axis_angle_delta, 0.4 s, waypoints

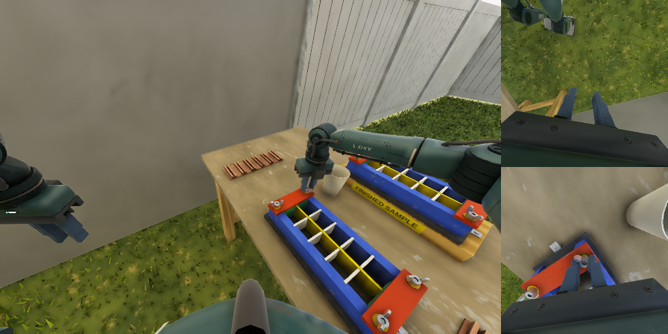R 550 -207 102, 0 0 -100, 17 -99 0, 19. L 299 368 215, -1 0 -100, -2 100 0, 30. Base. Head 0 38. Camera 116 0 534, 79 0 -62, 0 -100 0

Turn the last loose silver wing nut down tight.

right position: 0.0 0.0 0.0; rotation: 0.00 0.00 -1.00 3.0; gripper: 0.0
base: 0.0 0.0 0.0
